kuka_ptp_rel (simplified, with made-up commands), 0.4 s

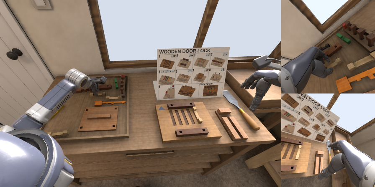R joints 50 84 -56 99 63 -96 37, 530 -240 250, 0 0 -100, 100 0 0, 96, tips 15 -12 123, 21 106 124, 4 106 125, -13 107 122, -28 104 102. L joints 79 63 -79 91 41 -66 35, 522 460 46, 4 2 -100, -90 -43 -5, 11, tips 15 -28 124, 16 -65 125, 7 -44 74, -10 -40 66, -21 -39 60. Torso joints 528. Base. Head 20 45. Camera 110 28 571, 66 24 -71, 34 -94 0

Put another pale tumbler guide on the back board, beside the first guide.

L: PTP_REL {A1 0.30, A2 -1.58, A3 -1.37, A4 -0.90, A5 -1.54, A6 1.89, A7 0.04}
